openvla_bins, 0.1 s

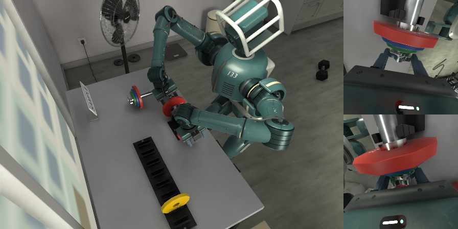R -4 -65 1145, 30 50 81, -84 53 -2, 58. L 106 104 970, 29 51 81, 85 -53 3, 58. Base. Camera 1732, 1 -66 -75

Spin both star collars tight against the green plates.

124 127 123 128 128 128 134 127 133 133 128 128 128 134 128 128 128
